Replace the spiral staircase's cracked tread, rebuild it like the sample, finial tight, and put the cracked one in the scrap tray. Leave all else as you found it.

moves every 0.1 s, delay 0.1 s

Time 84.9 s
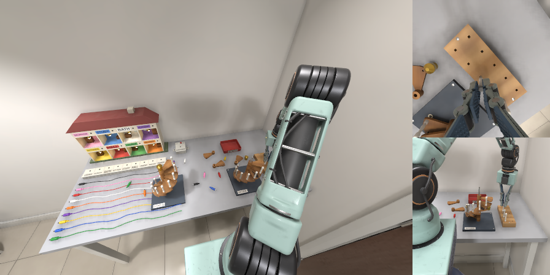C542 R587656381500600500597500475008e555529322

R500510500
R500509500
R500506500
hold
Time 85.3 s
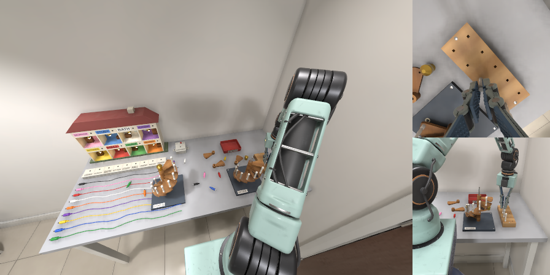C542 R587660381500600500597500475008e556530324

hold
R500499500500500499516
hold
hold
hold
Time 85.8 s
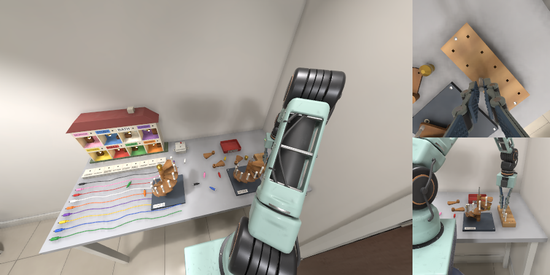C542 R587660381500600500597499475016e556530324

hold
hold
hold
R500492500500499500500
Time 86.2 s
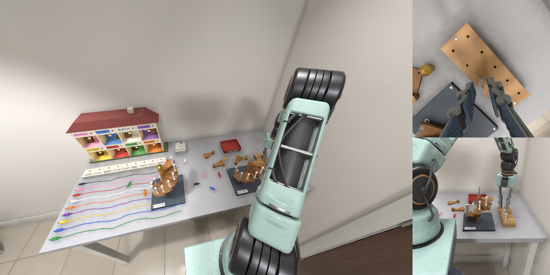C542 R587660381500600500597499475024e556530324

R499482500500498500512
R497469498500495501500
R493461496500491501500
R488456492500488500500
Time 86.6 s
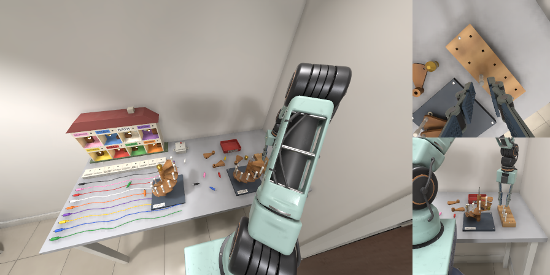C542 R586653380500600500598500479031e554527320

R481455488499487500500
R475456486499487500500
R472461483499487500500
R468465481499487501500
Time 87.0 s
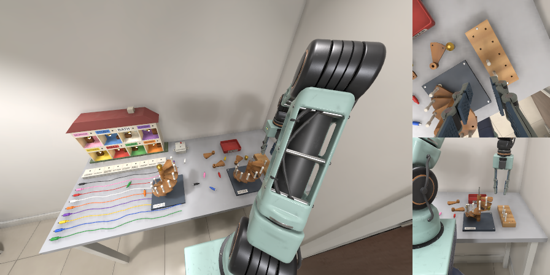C542 R579633376500600500600500497036e548515308

R465469479499487501500
R463475478500487501500
R463483478500488501500
R470495482499490500500
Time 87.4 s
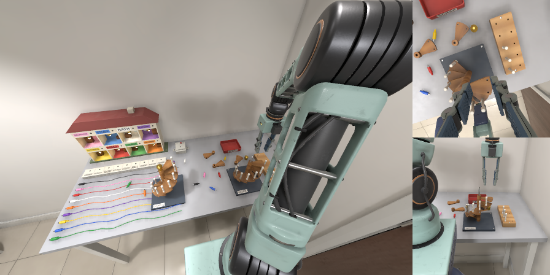C542 R564620367500600500598500517036e539506294

R478507487499493500500
R489520494499496501500
R497528498
R500528500
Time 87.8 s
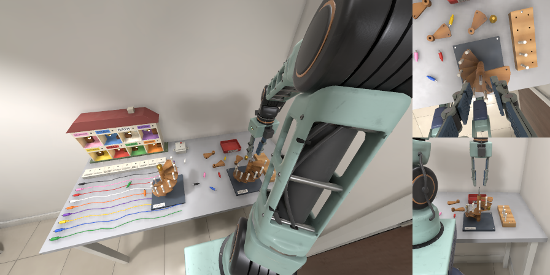C542 R554622361500600500596500528036e535504289

R500521500
R500511500
hold
hold
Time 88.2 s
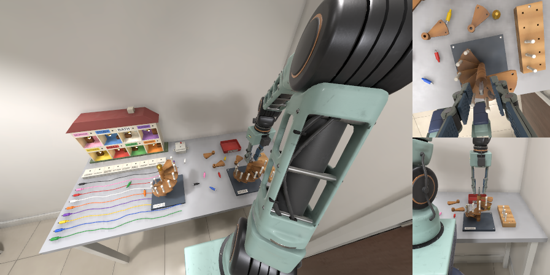C542 R554631360499600499596501528036e537506294

hold
R500504500
R501509500
R501511500
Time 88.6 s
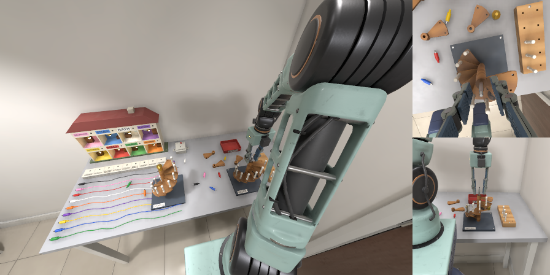C542 R554632360499600499596501528036e537506294

R500510500
R500506500
hold
hold
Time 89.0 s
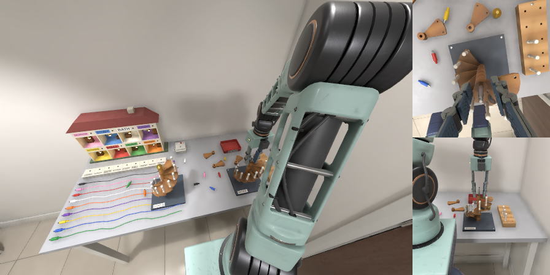C542 R554636360499600499596501528036e538507297

R500500500500500500464
hold
hold
hold
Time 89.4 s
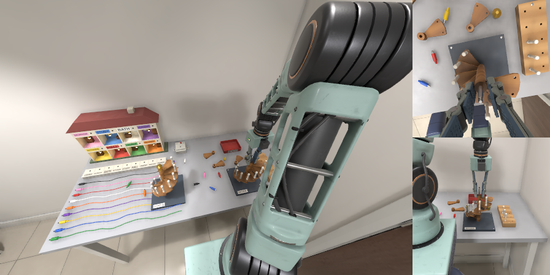C542 R554636360499600499596501528020e538508297

hold
hold
hold
hold
R500490500
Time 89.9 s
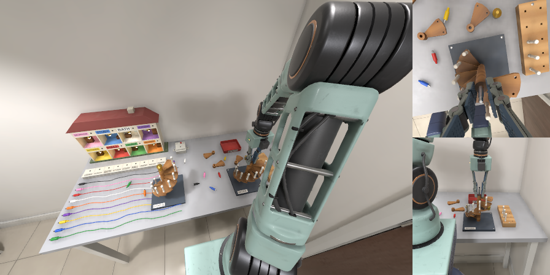C542 R554636360499600499596501528020e538508297

R500480500
R500472500
R500469500
R500467500500503500500
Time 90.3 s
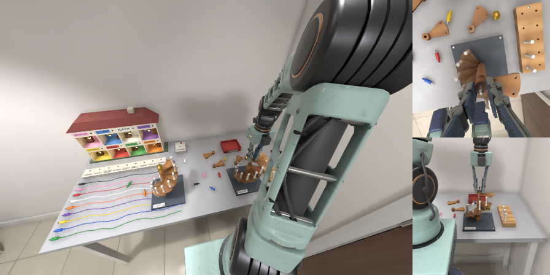C542 R554628361499600499596501528020e537506292

R498466499500506500500
R493467497500511500500
R487470496500516500500
R478484493499518500500
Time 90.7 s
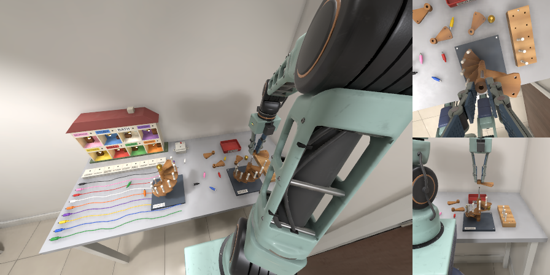C542 R553614360499600500598501519020e533503284

R471501491499519500500
R470516490499519500500
R473525491500518500500
R477531493500519501500
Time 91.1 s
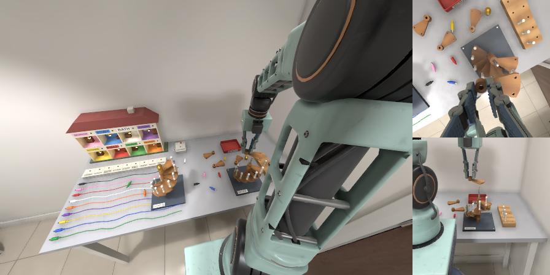C542 R542612356500600499600500491020e530502280

R479533493500519501500
R482534494500519500500
R484535494500519500500
R486535495500519500500
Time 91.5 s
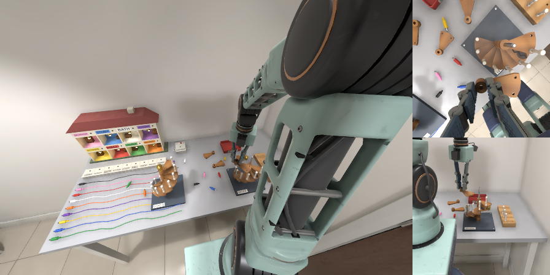C542 R533626353500600499593500463020e529503284

R487536496500519500500
R488537497500519500500
R491537497501519501500
R493538497501519501500
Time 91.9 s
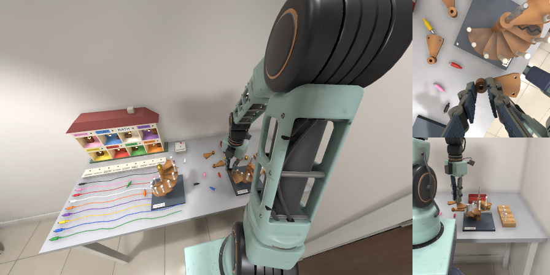C542 R527642351500600498579499438020e529506295

R494538497500519500500e499514531
R495539499500519500500
R496537499501518500500
R498531499501515500500
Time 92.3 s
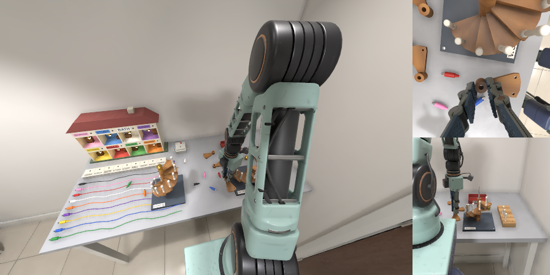C542 R524659350499600498558499418020e528512308

R499522499500511500500
R500511500500506500500
hold
hold
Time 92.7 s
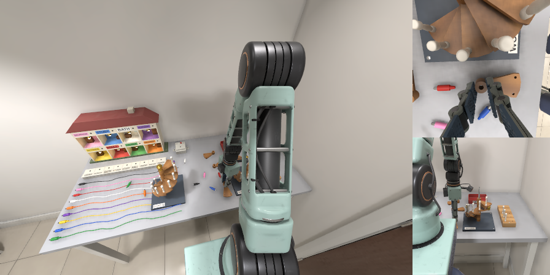C542 R524670350499600499543500410020e526518317

R500504500
R500509500500501500500
R500510500
R500508500
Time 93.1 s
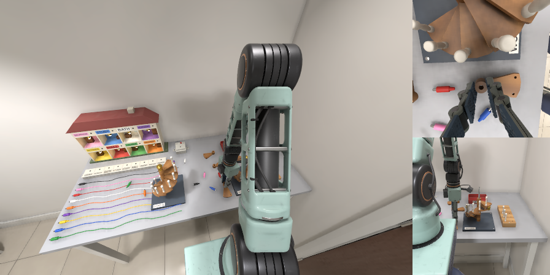C542 R524671350499600499542500409020e526519319

hold
hold
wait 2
R500500501500500500516
hold
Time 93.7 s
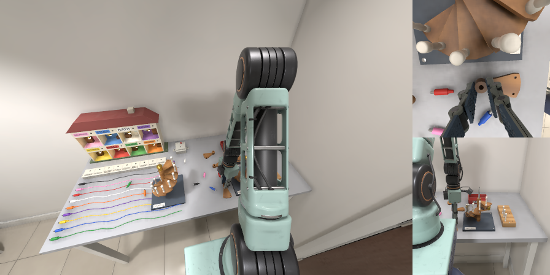C542 R524673350499600499542500409020e526520320

R500499500
hold
hold
hold
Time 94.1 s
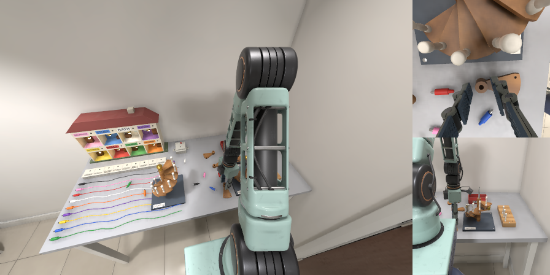C542 R524673350499600499542500409036e526520320

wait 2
R500491500500498500500
R501480500500495500488
R503468499500490500500
R507460499500486500500
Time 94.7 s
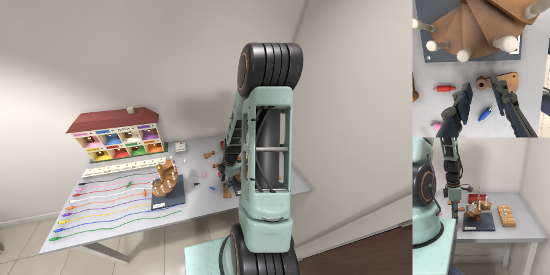C542 R524669350499600499545500411034e526518316

R512453500500483500500
R517452500500482500500
R522452500500481500500
R526454499500481500500
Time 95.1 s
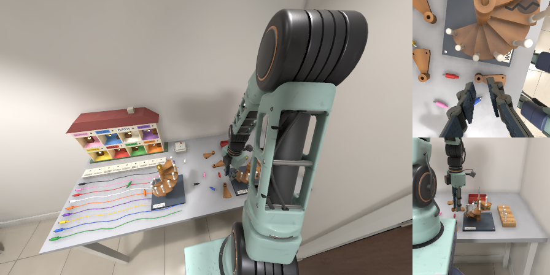C542 R529650350499600500565500424024e529508299

R530457499499482500500
R534461499499482499500
R539466499500481499500
R543471498500481500500
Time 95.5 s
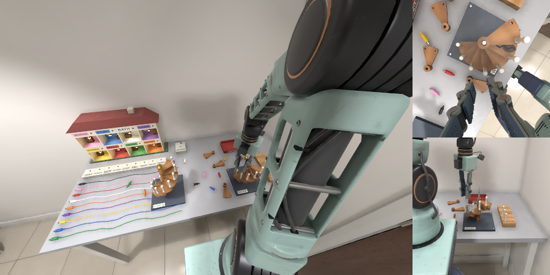C542 R541631349499600500583501445024e531503284

R544485498499483500500
R541498499499485499500
R531507500500488499500
R520509500500492500500
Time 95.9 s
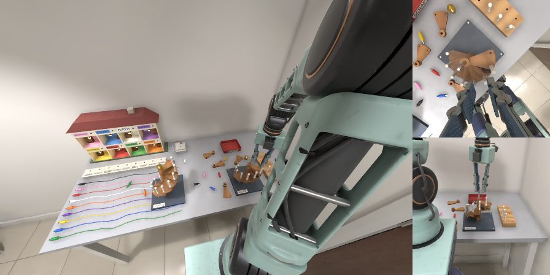C542 R559624349499600500595501468024e534503282

R509507499
R503503500500499499500
hold
hold
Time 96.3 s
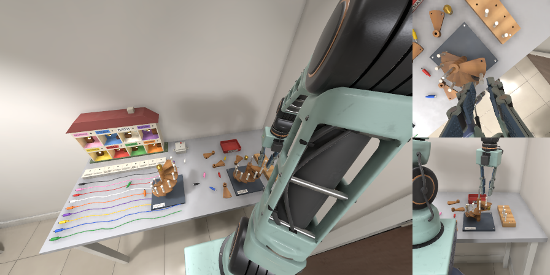C542 R565626349499600500597501475024e536503285

hold
R500507500
R500513500
R500515500
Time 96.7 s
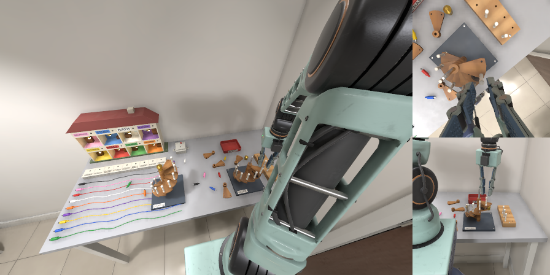C542 R565627349500600500597500475024e537504286

R500513500
R500508500
R500503500
hold
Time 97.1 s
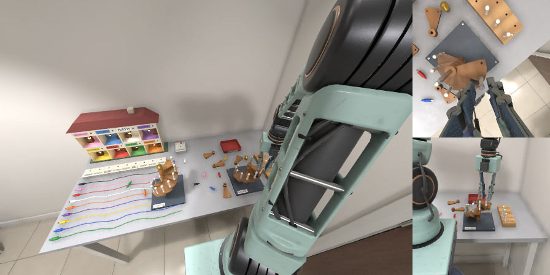C542 R565633349500600499597500475024e538505289

hold
R500499500500500500476
hold
R500500500
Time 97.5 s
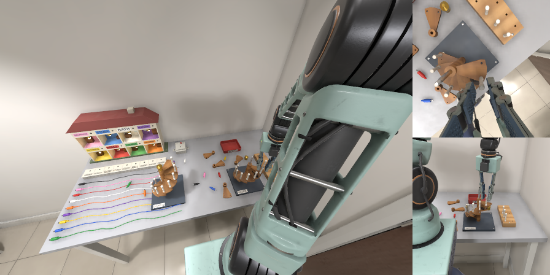C542 R565633349500600500597500475020e538505289

hold
hold
hold
hold
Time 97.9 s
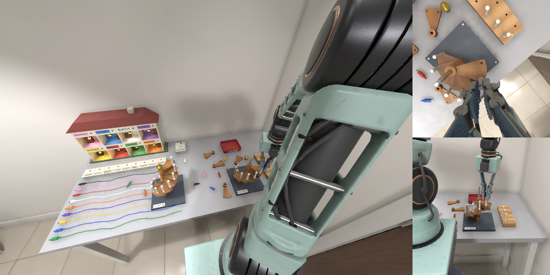C542 R565633349500600500597500475008e538505289

hold
R500492500
R500483500
R501473501
R503469501
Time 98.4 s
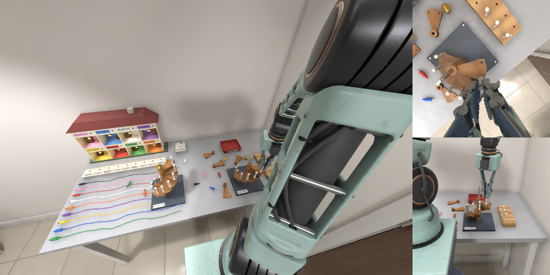C542 R565629349500600500597500475008e537504286

R508467503
R516471506
R525486510
R533503513499500501500
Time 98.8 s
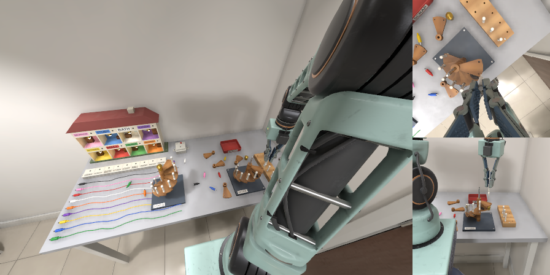C542 R568616350500600500597500476008e535502282

R536520514
R535530514
R533536513e527516528
R530538512500500499500
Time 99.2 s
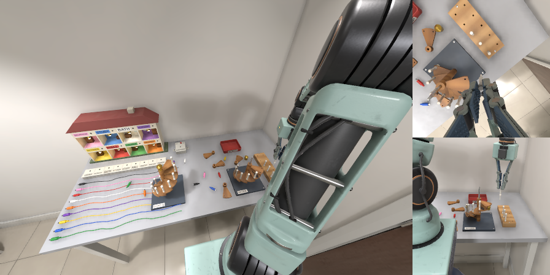C542 R583622356498600498597502476008e544507293

R528541511
R525541510
R521539508
R517535506500500499500
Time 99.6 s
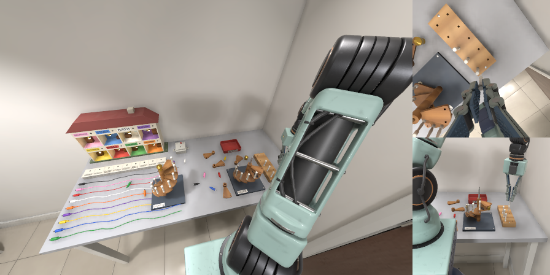C542 R595639361498600498597501475008e555516305

R512527505
R507518503
R503509501
hold
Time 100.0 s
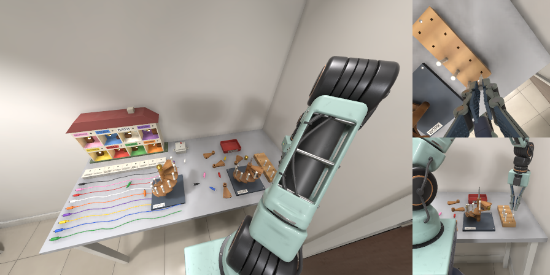C542 R600651363499600497597501475008e561523312

R500500500
hold
R500501500
R500505500
R500509500501500501500
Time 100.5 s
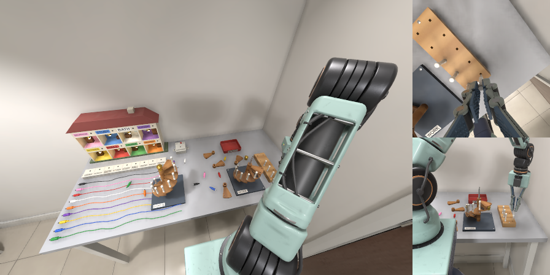C542 R601652363499600498597500475008e562524312

R500510500
R500508500
hold
R500501500
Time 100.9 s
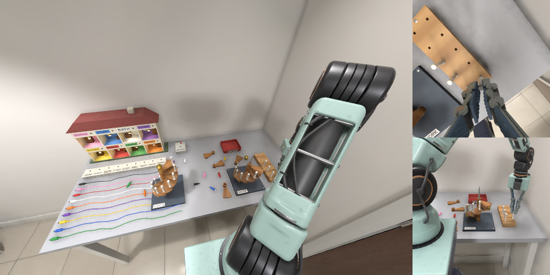C542 R601656363498600498597501475008e563525313

hold
hold
R500504500
R500508500
R500510501
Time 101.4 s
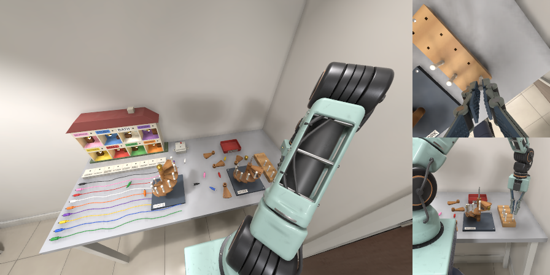C542 R601657363498600498597501475008e564526314

R500508501
R500505500
hold
hold
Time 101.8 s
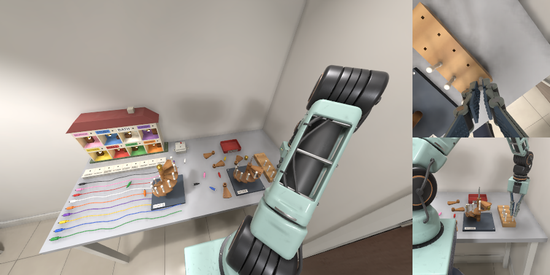C542 R601660364498600498597501475008e565528315

R500500500500500500516
R500499500
hold
hold
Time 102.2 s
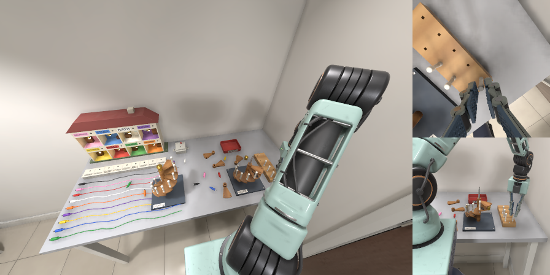C542 R601660363498600499597501475021e565527315

hold
hold
hold
hold
R500491500
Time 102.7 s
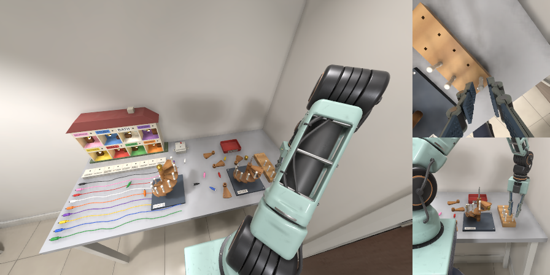C542 R601660364498600499597501475024e565527315

R499480500500500500512
R495468499
R490461499
R481457499
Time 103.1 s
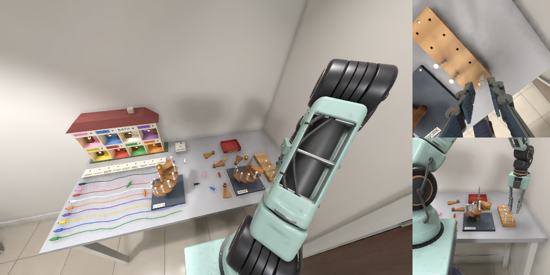C542 R600652363498600499597501475031e562523312

R472457499500500500500
R465460499
R461465498
R458471498
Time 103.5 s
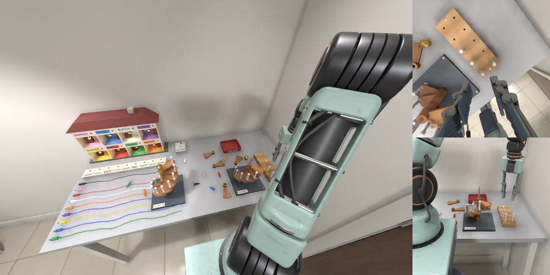C542 R589633363499600500597501475036e551513302

R455474498500500500500
R452478498
R452483498500499500500
R458490498
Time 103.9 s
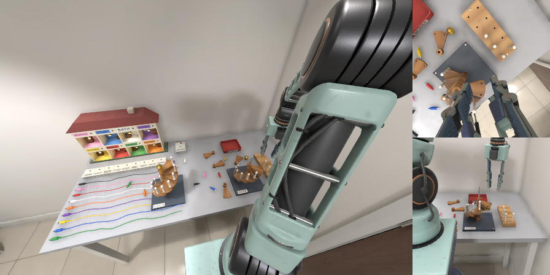C542 R569621362500600500597500475036e540506293

R466497498
R479508499
R491518500
R498528500
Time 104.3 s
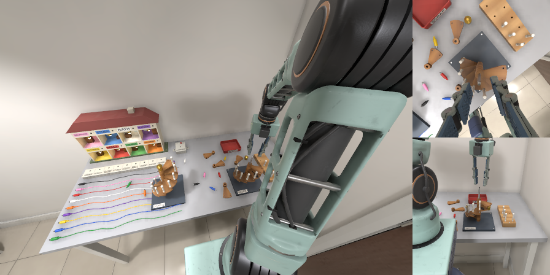C542 R555620361500600500597500476036e535504289

R499533500
R500529500
R500521500
R500510500
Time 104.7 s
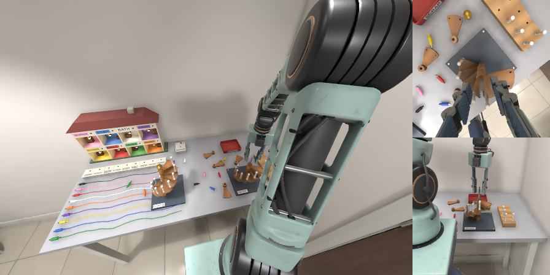C542 R554633360499600499597500476036e537507295

hold
hold
R501505500
R501510500
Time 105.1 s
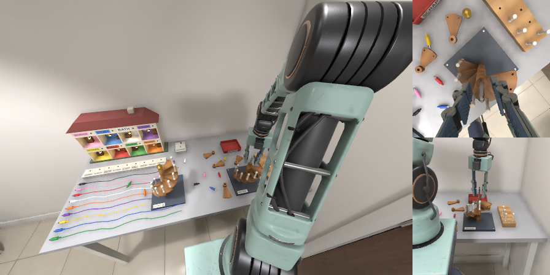C542 R554635361499600499597500476036e537507297

R501511499
R500510499
R500506500
hold
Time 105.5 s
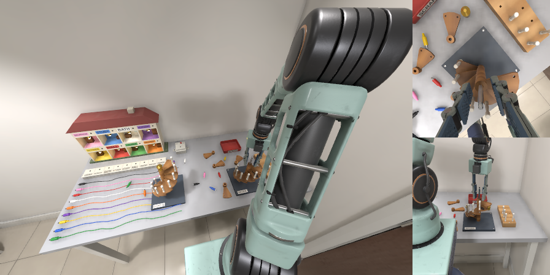C542 R554640360499600499597500476036e538509300

hold
R500500500501500500464
R500500500
hold
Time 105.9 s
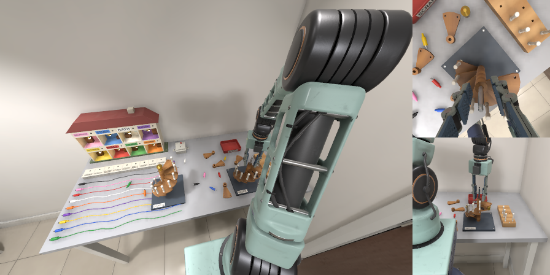C542 R554640360499600500597501476034e538509300

hold
hold
hold
hold
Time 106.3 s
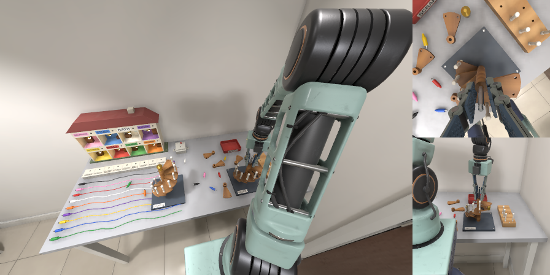C542 R554640360499600500597501476020e538509299

hold
R500491500
R500481500
R500474500
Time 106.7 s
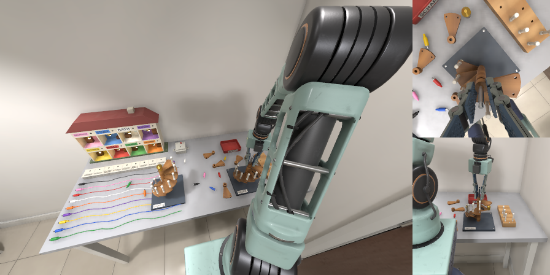C542 R554638360499600500597501476020e538508298

R500471500
R500470500
R500469500
R499467500499502500500
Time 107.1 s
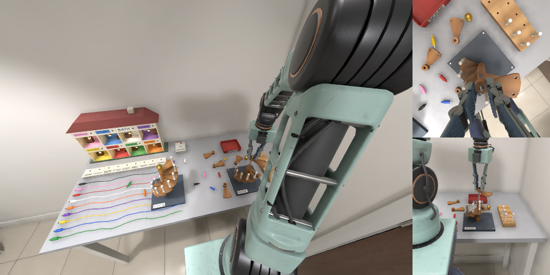C542 R554625361500600501597501476020e535505291

R496465501499505500500
R484465504500508500500
R472469506500510500500
R460483509499510500500
